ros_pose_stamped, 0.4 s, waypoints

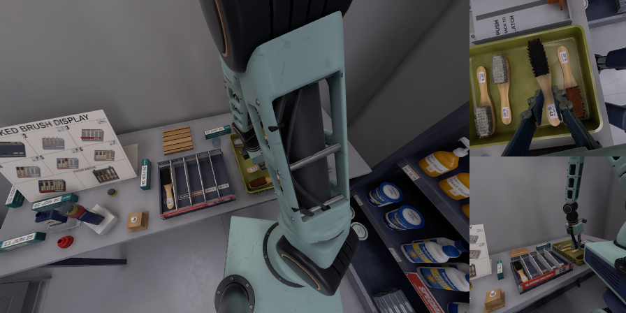R 348 70 73, 13 -26 -96, -90 -44 0, 21. Base. Camera -12 142 695, 53 6 -85, 11 -99 0
pose: {position: {x: 0.3475, y: 0.0705, z: 0.0726}, orientation: {x: 0.839, y: -0.524, z: 0.124, w: 0.076}}
gripper: {position: 0.0205}
base: {forward: 0.0000, left: 0.0000, turn_left: 0.000}

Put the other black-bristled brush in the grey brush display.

pose: {position: {x: 0.3309, y: 0.1148, z: 0.1119}, orientation: {x: 0.891, y: -0.433, z: 0.124, w: 0.059}}
gripper: {position: 0.0140}
base: {forward: 0.0001, left: 0.0001, turn_left: 0.000}
